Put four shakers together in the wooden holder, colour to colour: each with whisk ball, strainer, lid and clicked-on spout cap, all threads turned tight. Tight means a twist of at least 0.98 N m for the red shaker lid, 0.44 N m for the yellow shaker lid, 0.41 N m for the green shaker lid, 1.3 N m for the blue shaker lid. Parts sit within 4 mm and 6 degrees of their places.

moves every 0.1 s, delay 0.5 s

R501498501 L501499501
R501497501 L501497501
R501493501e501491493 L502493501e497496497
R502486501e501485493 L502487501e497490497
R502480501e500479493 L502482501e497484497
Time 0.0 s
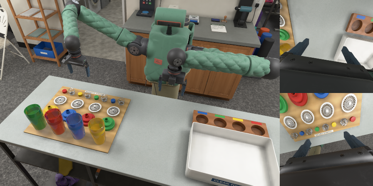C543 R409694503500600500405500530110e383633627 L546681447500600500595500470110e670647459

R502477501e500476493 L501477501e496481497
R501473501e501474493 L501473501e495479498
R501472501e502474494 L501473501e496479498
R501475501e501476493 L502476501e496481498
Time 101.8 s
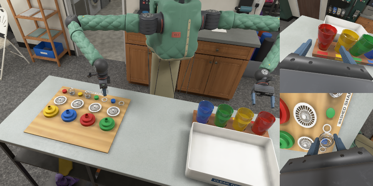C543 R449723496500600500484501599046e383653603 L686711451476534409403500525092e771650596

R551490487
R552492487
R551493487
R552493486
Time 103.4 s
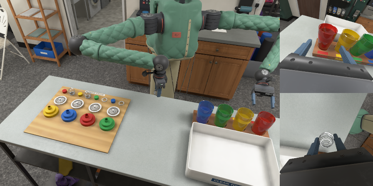C543 R537705470500600500484500599046e418646510 L687711451476534409403500525092e771650597

R550493486e550495467
R550493486
R550492486
R550493486
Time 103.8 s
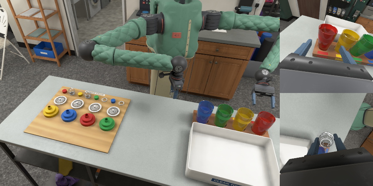C543 R560702464499600500484500599046e437644493 L687711451476534409403500525092e771651597

R550493487
R550493487e554496480
R549493487
R549492487
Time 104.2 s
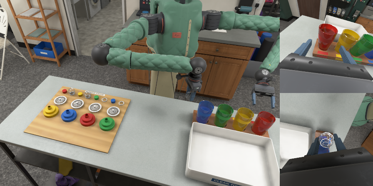C543 R583700457499600500484500599046e459642479 L687711451476534409403500525092e771650597

R549493486
R549493486
R550494486
R549496487
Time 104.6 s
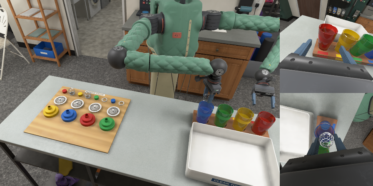C543 R606697450499600500484500599046e481639471 L687711451476534409403500525092e771650597

R550499486
R548502487
R541507489
R531512491
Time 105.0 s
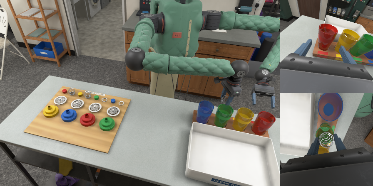C543 R628695444499600500484500599046e503639467 L687711451476534409403500525092e771650597

R518514495
R506512498
R500507500
hold
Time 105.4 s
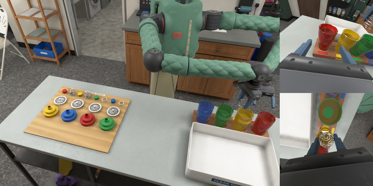C543 R649697438499600500484499599046e525640466 L687712451476534409403500525092e771650597

hold
hold
hold
hold
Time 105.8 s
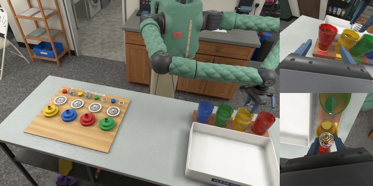C543 R655702436500600500484500599046e531643466 L687711451476534409403500525092e771650597

hold
R496498501
hold
hold
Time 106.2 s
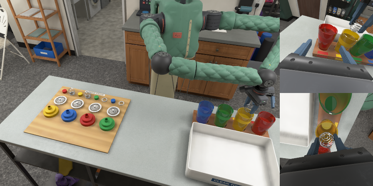C543 R655702436500600500484500599046e531644466 L687711451476534409403500525092e771650597

hold
R499506502
R498513502
R497517501
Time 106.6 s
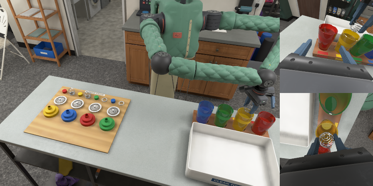C543 R654702436500600500484500599046e530643466 L687711451476534409403500525092e771650597

R497518501
R498517501
R499515501e509509501
R499511501
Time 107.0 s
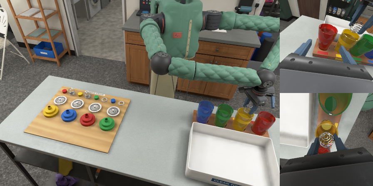C543 R654705436500600500484500599046e530645466 L687711451476534409403500525092e771650597

R499508502500500500510
R499503502500500500505
R499500501
hold
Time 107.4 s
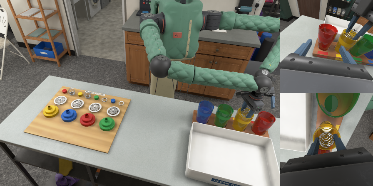C543 R654714436500600500484500599046e530649466 L687711451476534409403500525092e771650597

hold
hold
R499497501
R499488501
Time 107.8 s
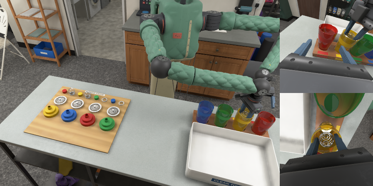C543 R654716436500600500484500599051e530650466 L687711451476534409403500525092e771651597

R497477501
R492466503
R484463506500500500518
R470467509
R457478512
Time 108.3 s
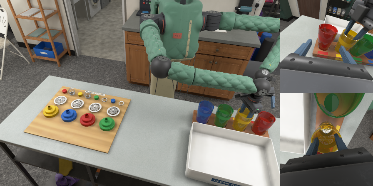C543 R654715436500600500484500599051e530649466 L687712451476534409403500525092e771651597

R450490514
R447498515
R446504515
R447506515
